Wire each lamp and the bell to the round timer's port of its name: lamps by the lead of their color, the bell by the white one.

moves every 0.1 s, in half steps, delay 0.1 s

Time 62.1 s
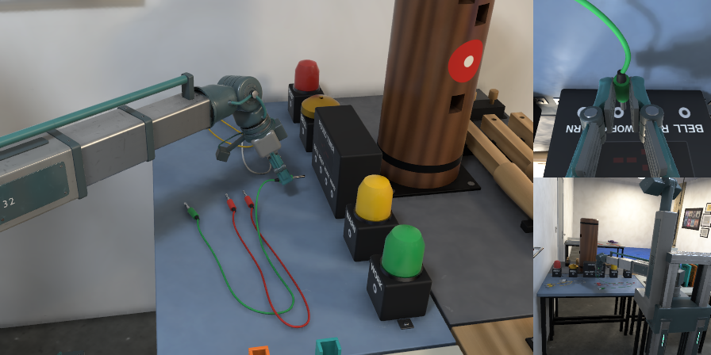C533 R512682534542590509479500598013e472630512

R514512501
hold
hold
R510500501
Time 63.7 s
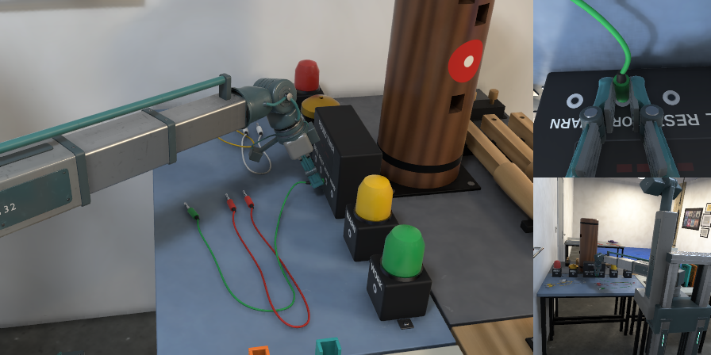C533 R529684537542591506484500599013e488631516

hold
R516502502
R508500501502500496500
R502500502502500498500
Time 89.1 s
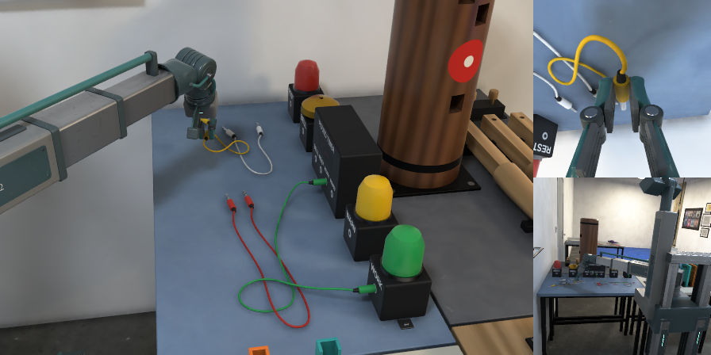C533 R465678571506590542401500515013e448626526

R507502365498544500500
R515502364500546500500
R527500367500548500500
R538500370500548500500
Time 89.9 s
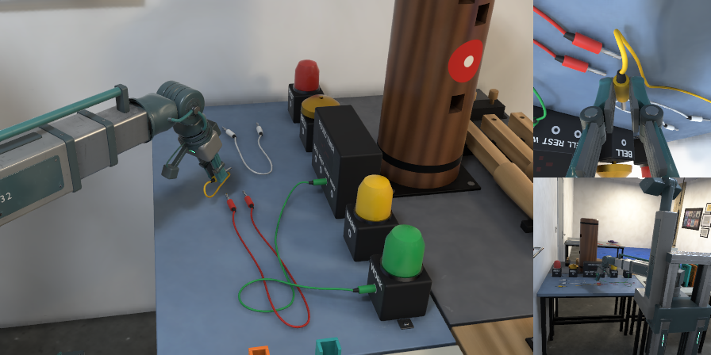C533 R477678526527591532424500565013e445626489

R592502397500546500500
R597500402500544500500
R599500406498544498500
R601500406498544500500
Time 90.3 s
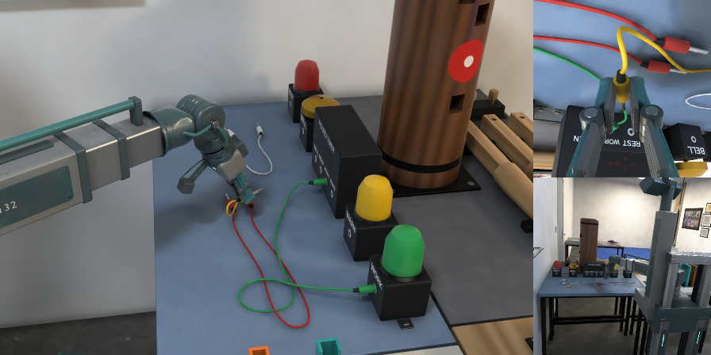C533 R493678509535591524444499583013e455626478

R601502406498544500500
R602502408500544500500
R599510418500542498500
R592520433498540498500
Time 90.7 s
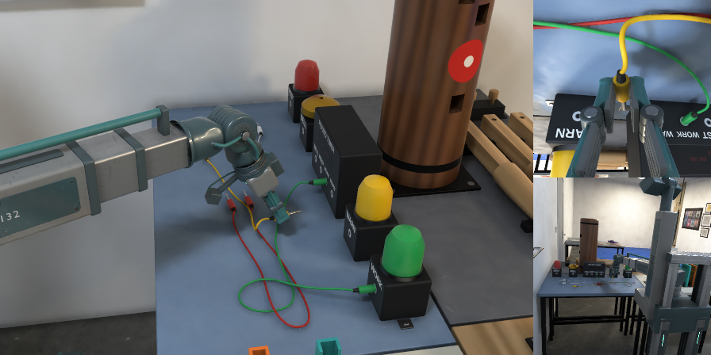C533 R511679493540591514467499595013e468627470

R576528458498532498500
R556532480498522500500
R532522495500512500500
hold
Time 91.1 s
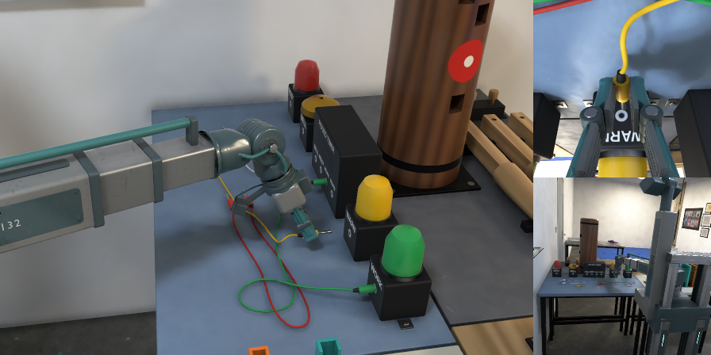C533 R522684488541591507483500598013e478631470

R502502500
hold
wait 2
R510500503500502500500
R522500504
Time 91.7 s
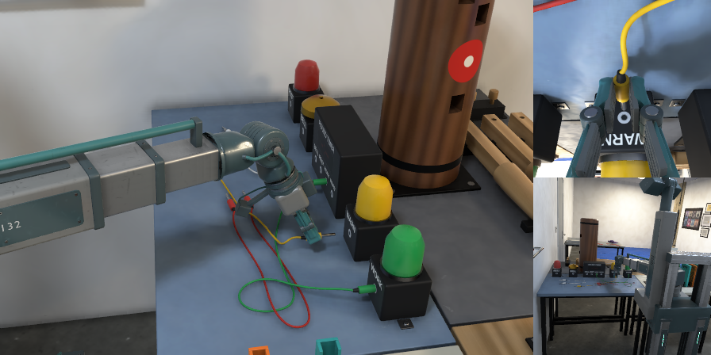C533 R523684488542591507483500599013e478631470

R535500507
R541500506
R537500506
R531500505
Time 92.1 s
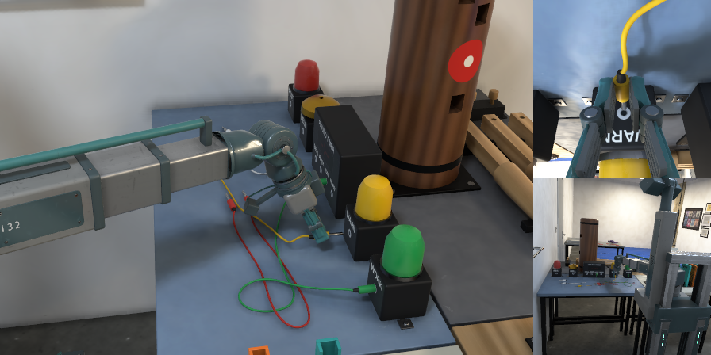C533 R528684489542591507484500599013e484631472

R529500505
R533500505500500498500
R537500506
R539500506500500496500
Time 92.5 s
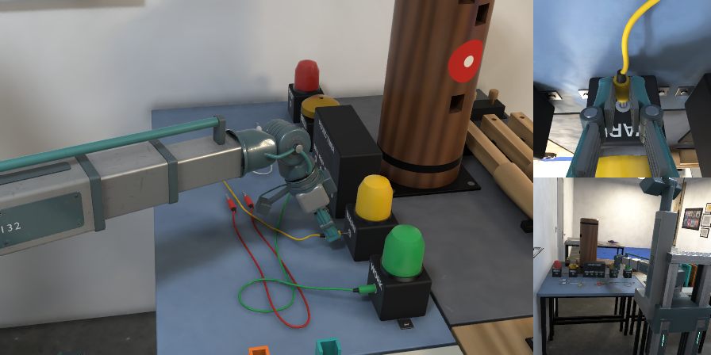C533 R533684489542591507484500599013e489631473

R537502506
R539502506501500494500
R531502505
hold
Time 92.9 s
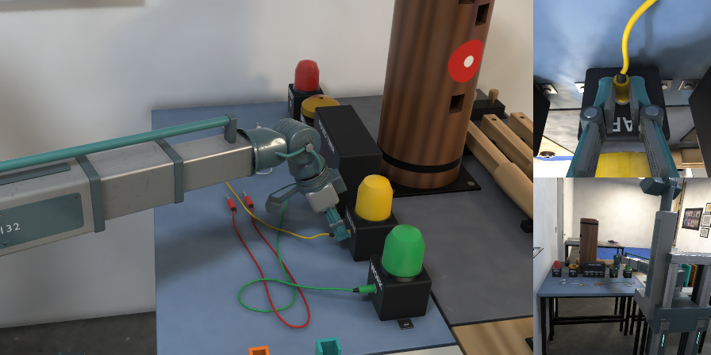C533 R537684490542591506484500599013e492631474

R515502505502500496500
R508500503
R502500502500500498500
R498500500
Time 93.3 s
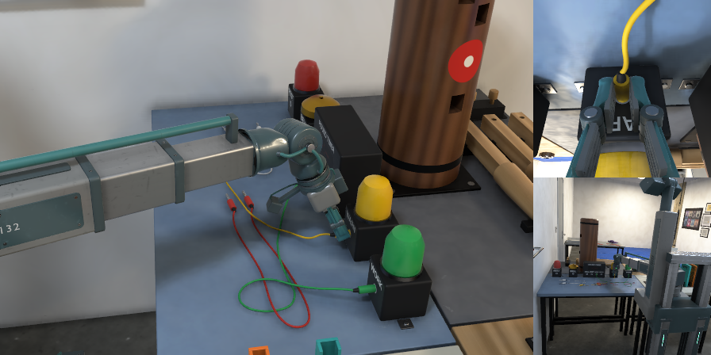C533 R537684490541591507484500599013e492631474

hold
hold
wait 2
R496500500
hold
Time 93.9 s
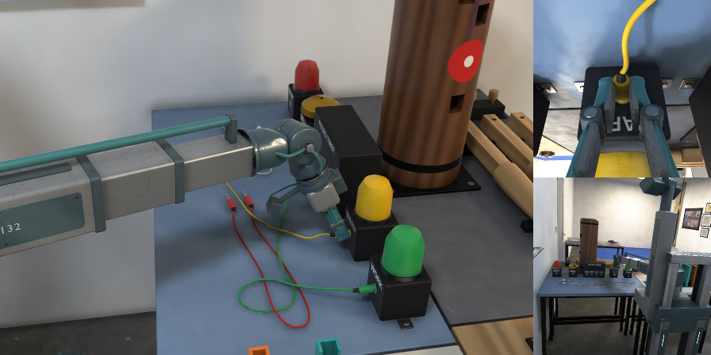C533 R537684490542590506484500599013e492631474

hold
R496500500500500500515
hold
hold
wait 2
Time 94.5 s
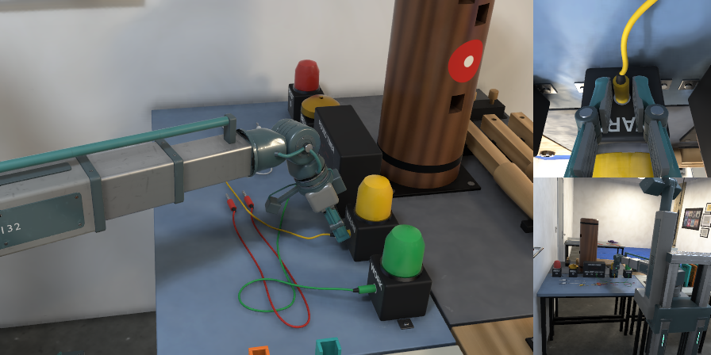C533 R536684490542590506484500599028e491631474

hold
R496490498
R492474499
R476452498500490500500
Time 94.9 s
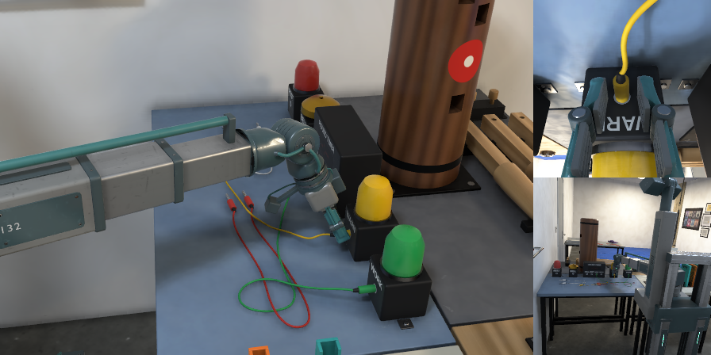C533 R536683490542590506484500599028e491630473

R454430498500478500500
R439432510500466500500
R438452528500458500500
R446480547500456500500
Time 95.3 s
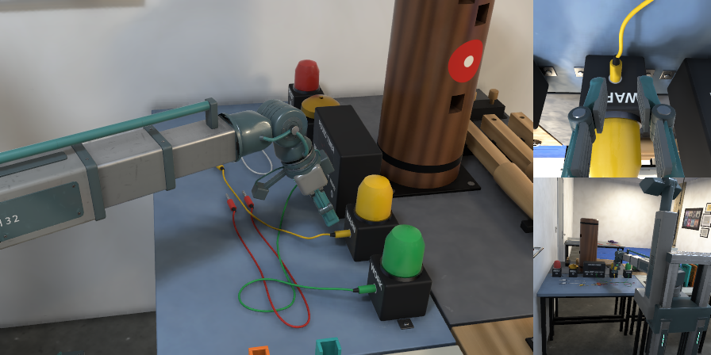C533 R527672492540590513468500595028e483621471

R455498559500454500500
R458504562500454502500
R458506562500452502500
R458504562500454500500
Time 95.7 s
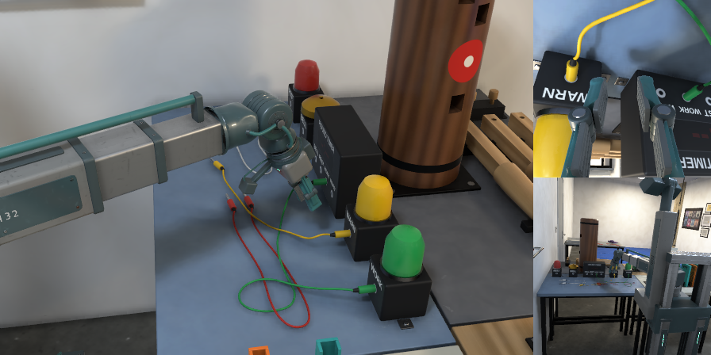C533 R519672502535591524443500582028e479621474

R456504563500454500500
R456504563502454500500
R456506563500452502500
R458506560500454500500
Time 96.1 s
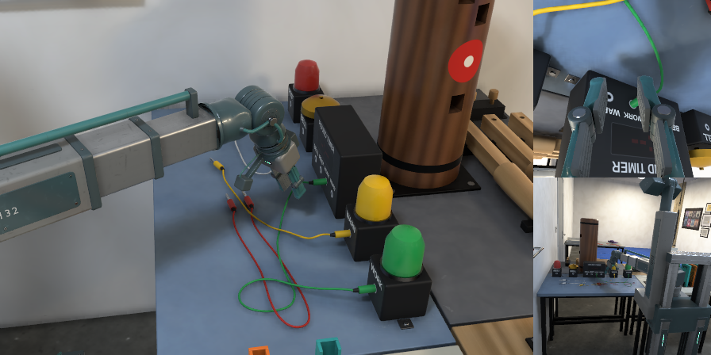C533 R512673513527591533423500563028e476621479

R456504563500454500500
R456504563502454500500
R456504563502454502500
R456506563500452502500
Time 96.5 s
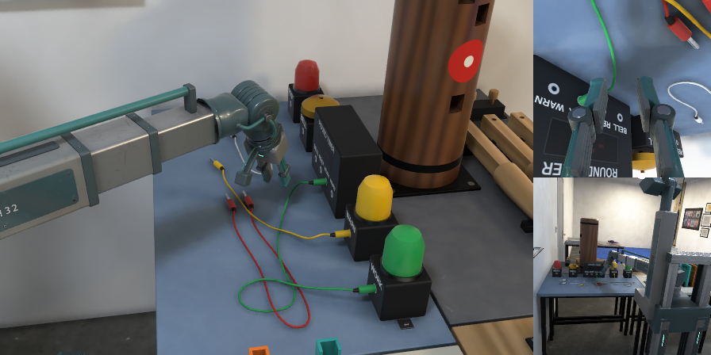C533 R504673523517591539408500539028e475622486

R456506563500452500500
R458506560500454500500
R456504561500454500500
R456504561500454500500
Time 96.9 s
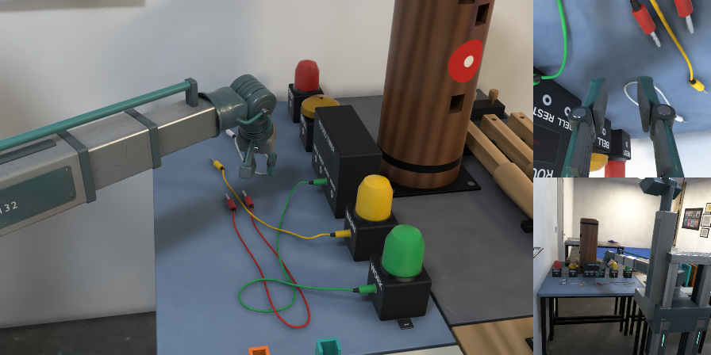C533 R496674534505591542401500512028e474623494

R456506561500454500500
R456506563500454502500
R458506560500454502500
R456504563500454500500
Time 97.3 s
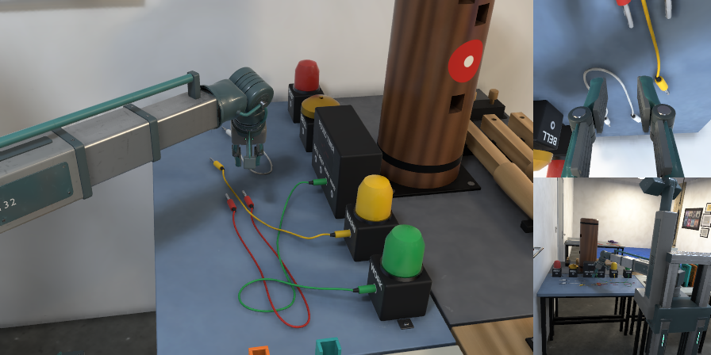C533 R488675545493591542401500484028e474624504

R456504561500454500500
R456510561500454500500
R456518561500454502500
R461528552500460500500
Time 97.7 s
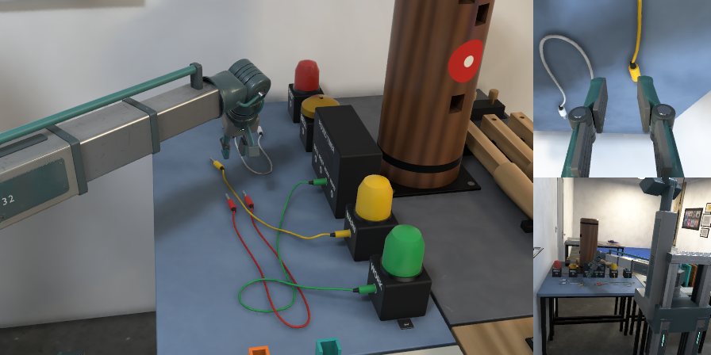C533 R481677555482591538409500458028e474625515

R468534539500468500500
R480532524502480500500
hold
hold
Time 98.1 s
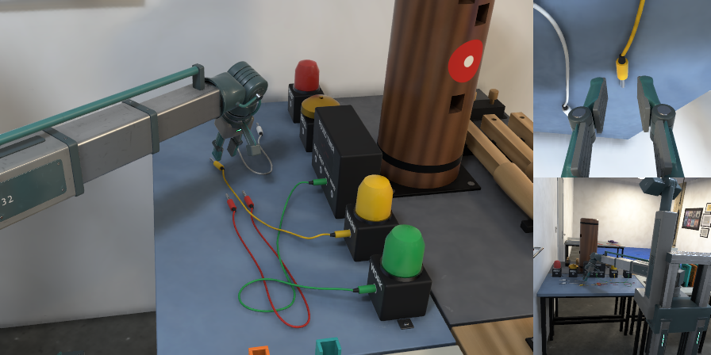C533 R476682561477591535417500444028e473630522

hold
R500500500
hold
hold
hold
R502500500
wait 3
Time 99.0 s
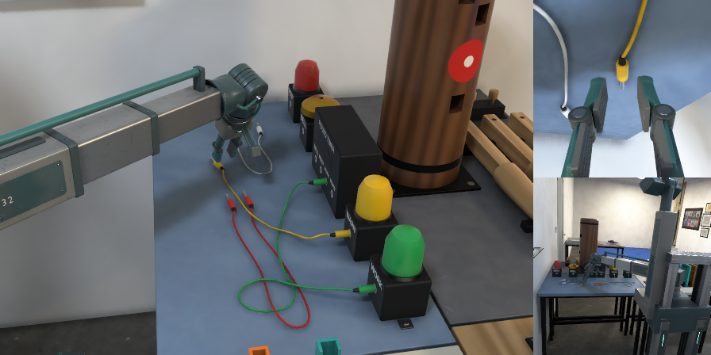C533 R476682561477590536417500444028e473630522

R493512511
R486524519500502500500
R481538528500504500500
R481544528500506500500
R486544519
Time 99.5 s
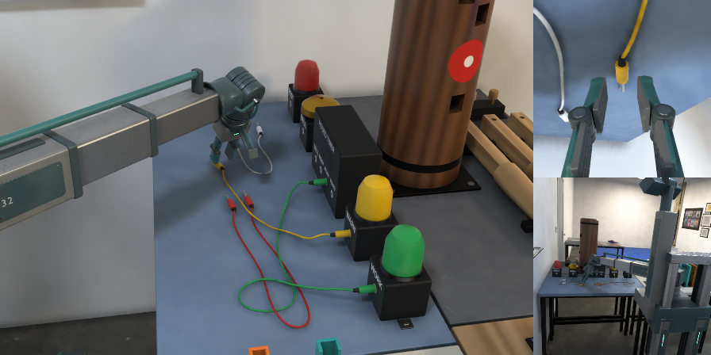C533 R474687564477590536416500445028e471634525

R491540513
R497524506
hold
hold
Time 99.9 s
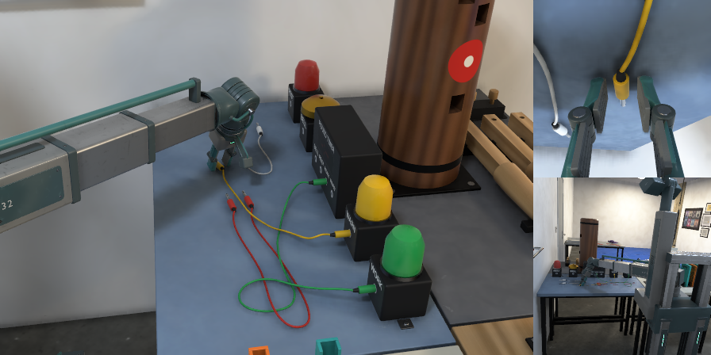C533 R473693567478590536415500447028e470639527

R500502498498500500472
hold
hold
R500500500
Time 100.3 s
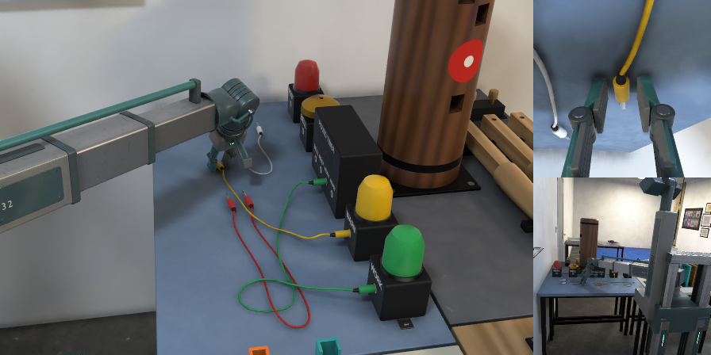C533 R473693566478591536415500447020e470639527

hold
hold
hold
hold
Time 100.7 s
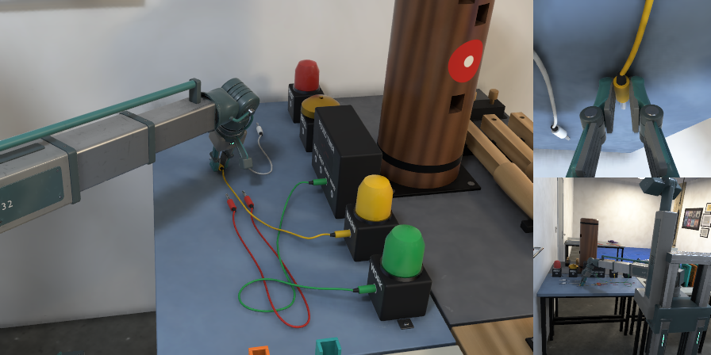C533 R473693566477591535415500447013e470639527

R502482500
R504462498502504500500
R513432489502516500500
R520416478500530500500
R527426469500540500500
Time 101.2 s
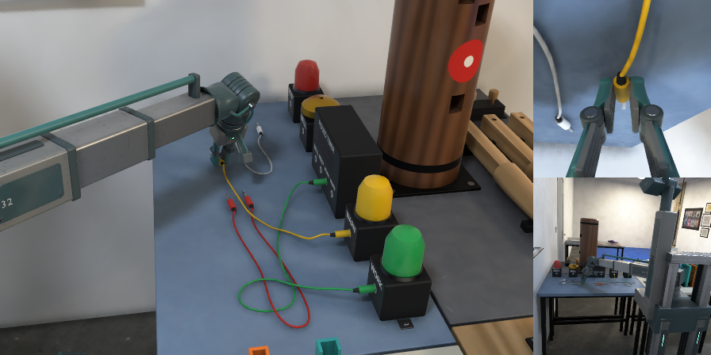C533 R474685565479591537413500451013e470631524

R531454465500544500500
R533482465500546500500
R535494462500546500500
R533498463500546500500
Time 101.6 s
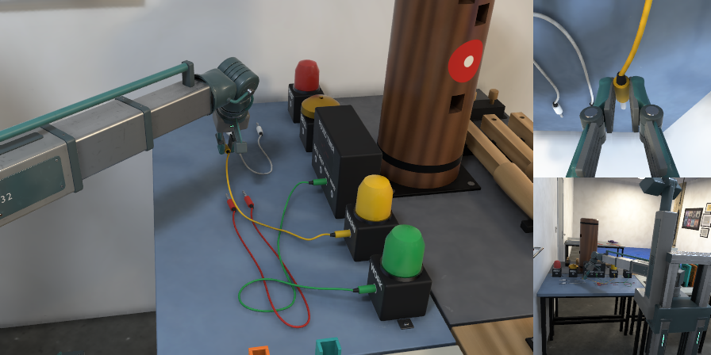C533 R479678559490591541403500476013e469626516

R533500463500546500500
R533502463500546500500
R533502463500546500500
R533502463500546500500
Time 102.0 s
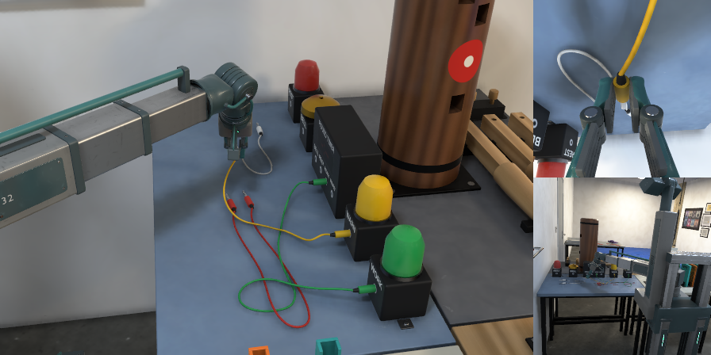C533 R485678553501591542400500503013e467626510

R533500463500546498500
R533502463500546498500
R532500461500546500500
R532502461500546500500
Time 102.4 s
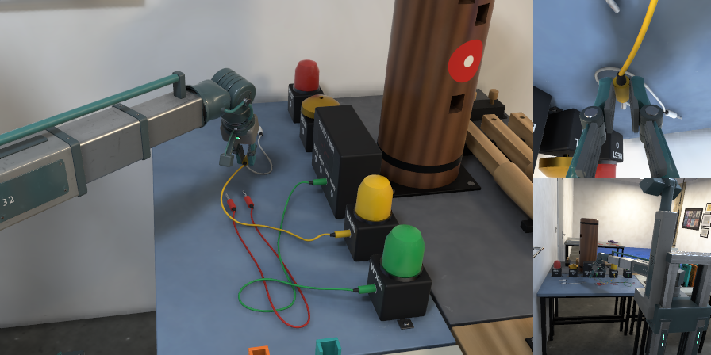C533 R491678546513591540405500531013e466626505

R532500461500544500500
R532502461500544500500
R532500461500546500500
R532502461500546500500
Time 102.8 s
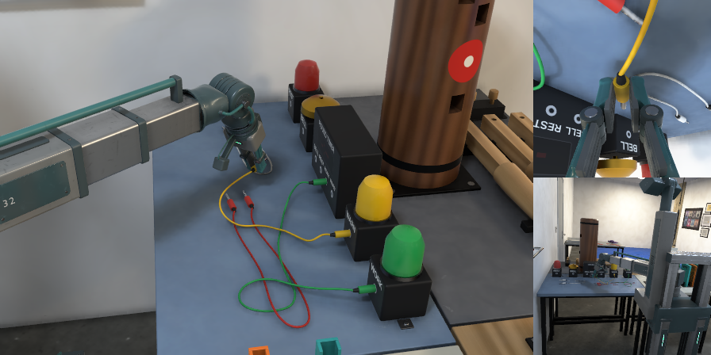C533 R496678540523591536417500555013e466626501

R531502463500546498500
R531502463500546498500
R530500461498546500500
R532500461498546500500
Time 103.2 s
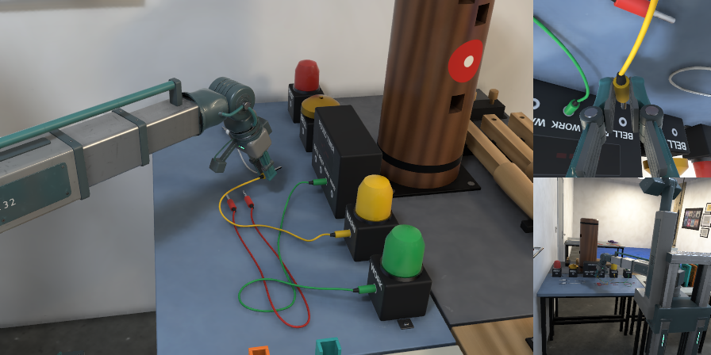C533 R502678533533590528435500576013e466626499

R532500461500546500500
R532502461500546500500
R532502461500546500500
R537510466500544500500
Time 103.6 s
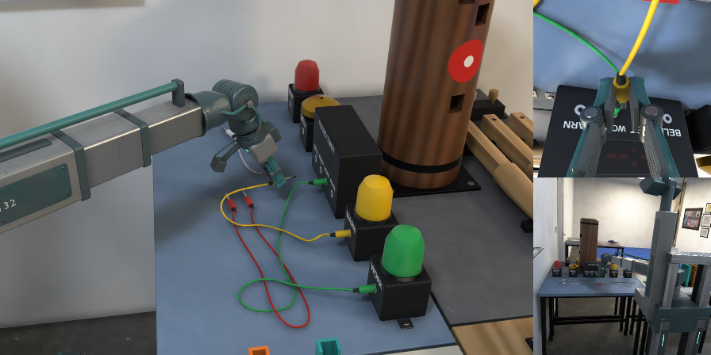C533 R507678526538591518458500591013e468626498

R542520474500540500500
R543530486500532500500
R538532496500522500500
R524524502
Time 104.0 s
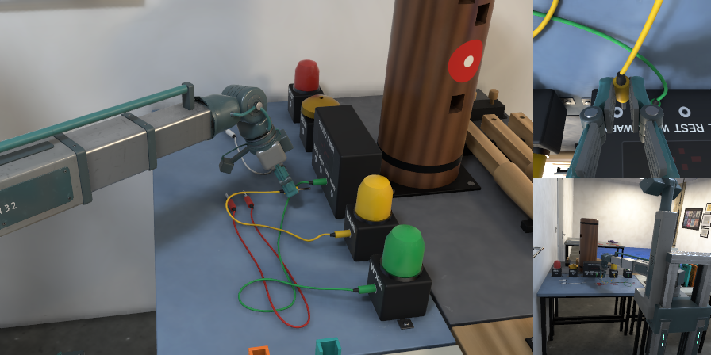C533 R515682522541591509480500598013e474630500

hold
R502502500
hold
hold
R512500503500502496500
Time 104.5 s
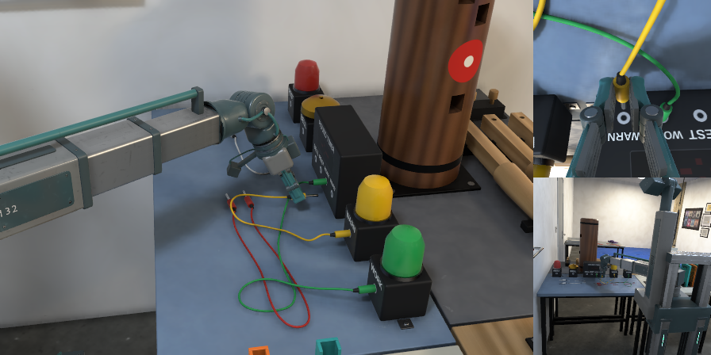C533 R517684522542591507483500599013e475631501

R522500504499502494500
R535502507501502492500
R539502506501502492500
R537500506
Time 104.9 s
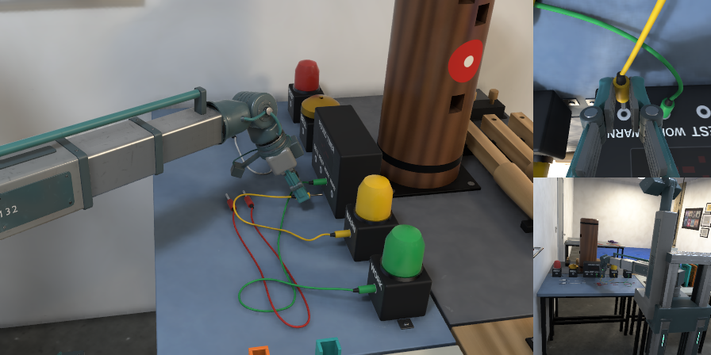C533 R521684523545589507484500599013e478632502

R531500505
R530500503
R533500505
R535500505500500498500
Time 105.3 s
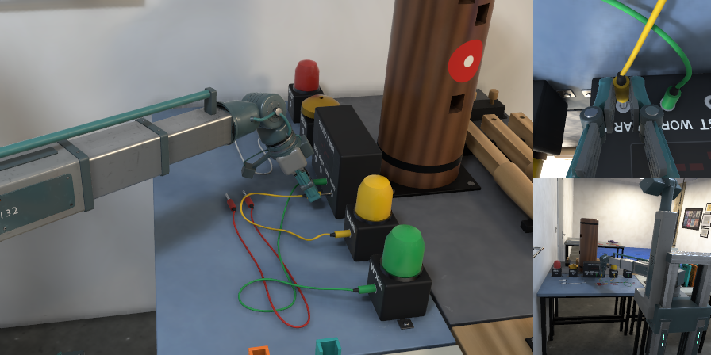C533 R526684524546588507485500599013e482633503

R537502506
R537502506
R537502506502500496500
R529502505
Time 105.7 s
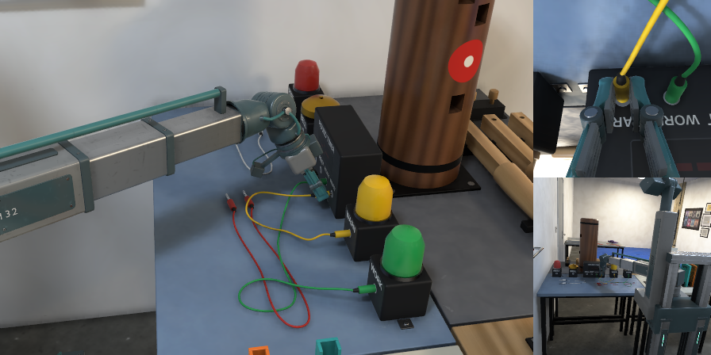C533 R531684525546588507485500599013e487633504

R520502504
R514502503
R508500503
R502500502500500498500
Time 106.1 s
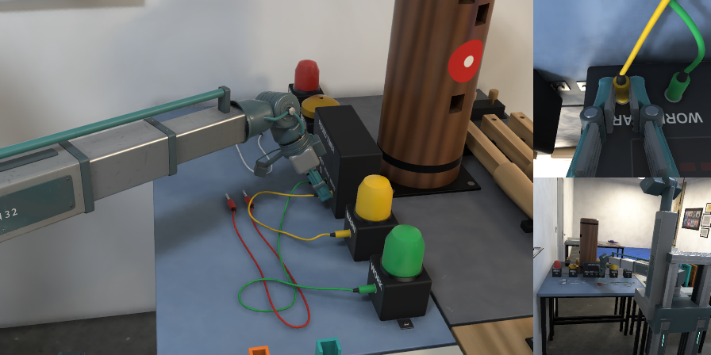C533 R531684525546589507485500599013e487633504

R498500500
hold
R498500498
hold
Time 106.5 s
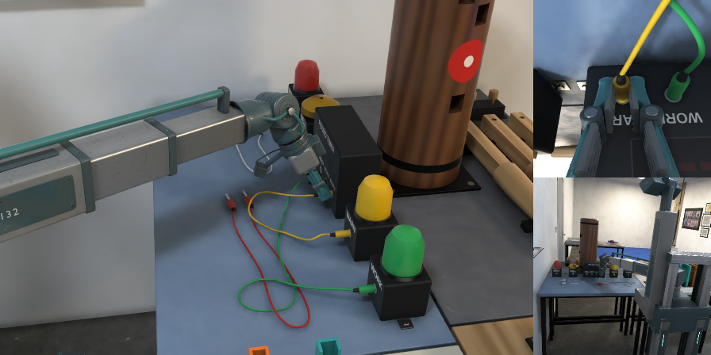C533 R531684525547588507485500599013e486633504

hold
R498500500500500500515
hold
hold
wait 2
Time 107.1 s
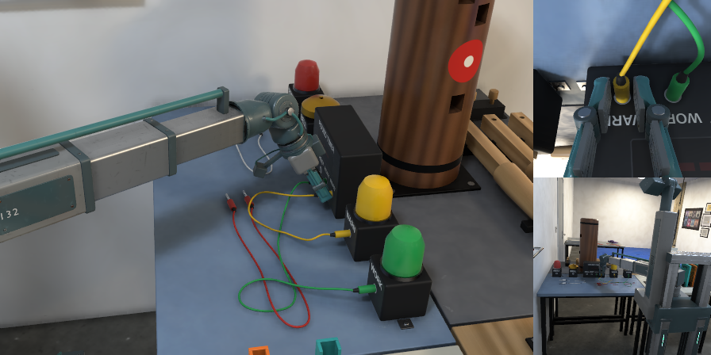C533 R531684525547588507485500599028e486633504

hold
R496490498
R490474499
R474450499500490500500
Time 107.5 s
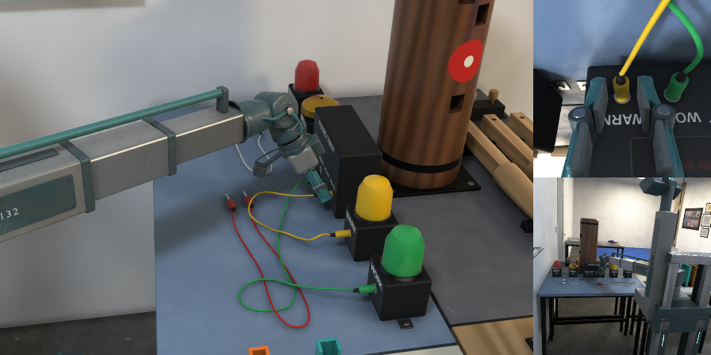C533 R530683524547588507485500599028e485631504

R454428502500478500500
R443430518500466500500
R450452543500458502500
R463482570500454502500
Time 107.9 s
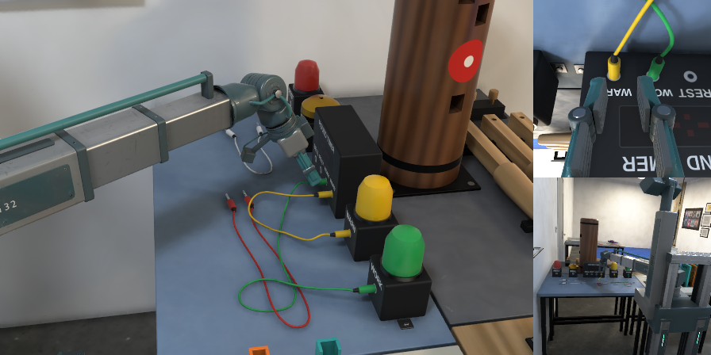C533 R522672527544588515468500595028e478622502

R472498585498454502500
R473504591498454502500
R473506591500452502500
R475508591500452502500
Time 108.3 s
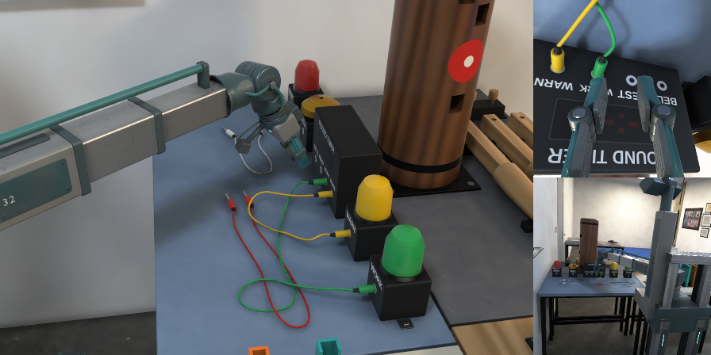C533 R517672542538589526443500582028e478622510

R475508591500452502500
R473506591500454500500
R473506591500454500500
R475506589500454500500
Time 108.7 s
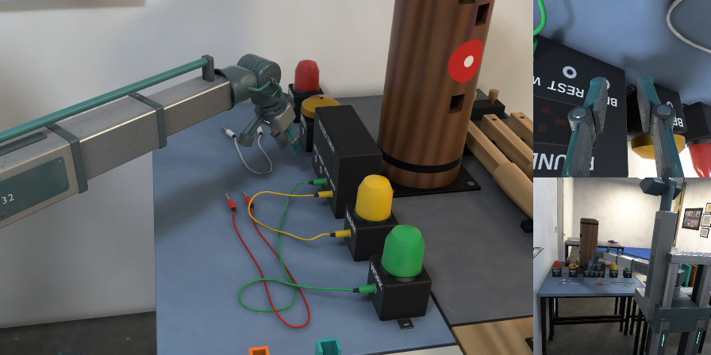C533 R512673558529589535422500563028e479622520

R475506591498452502500
R475506591498452502500
R475508589498452502500
R473508589500454500500
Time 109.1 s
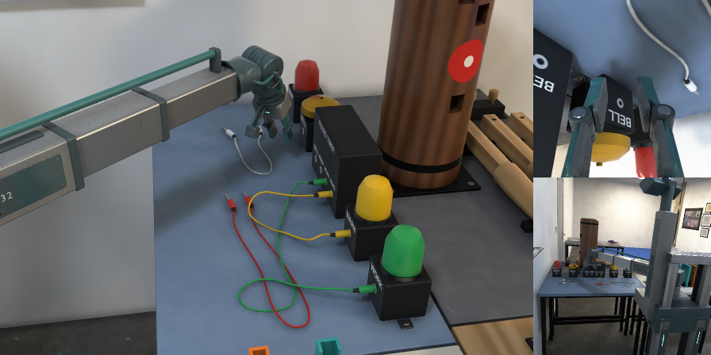C533 R508674574517590540408500538028e482623532

R473508589498454500500
R473506589498454500500
R475506589498452502500
R475510589500452502500
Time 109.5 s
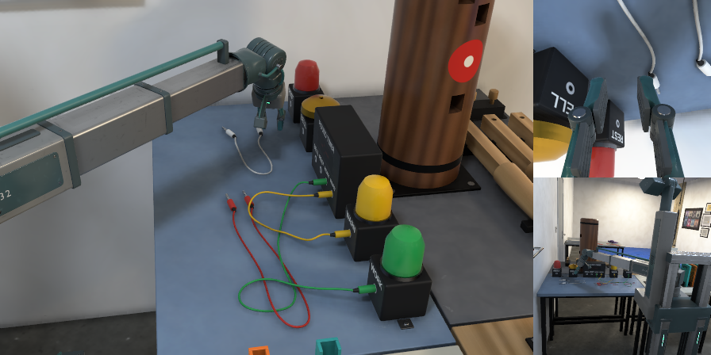C533 R503675589505590542401500511028e485624546

R474518587500454500500
R477528575500460500500
R481536556500470500500
R487532535500480500500
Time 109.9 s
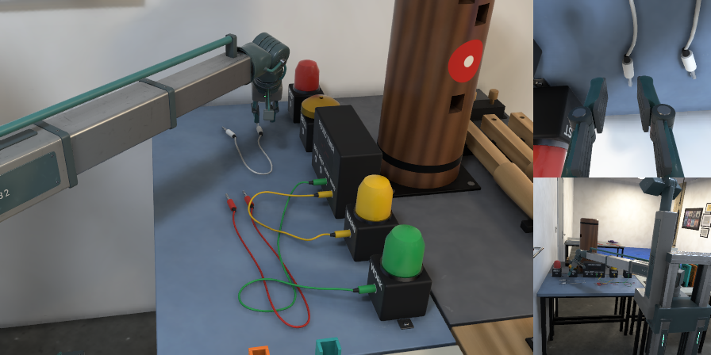C533 R499680603494591542401500486028e487628559

R494520517
hold
hold
hold
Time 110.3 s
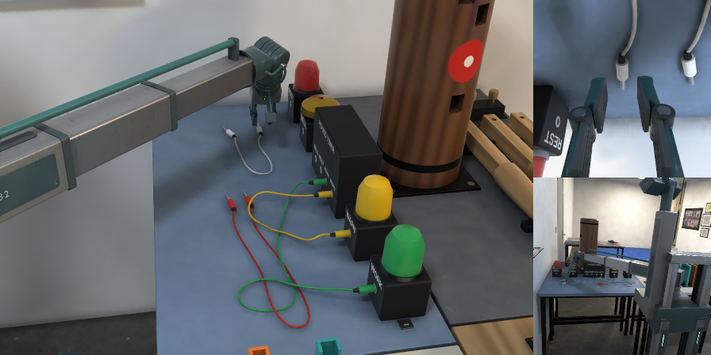C533 R498682605492591542402500482028e488630561

R497512510
R496526520
R493540531
R495546533
R496542524
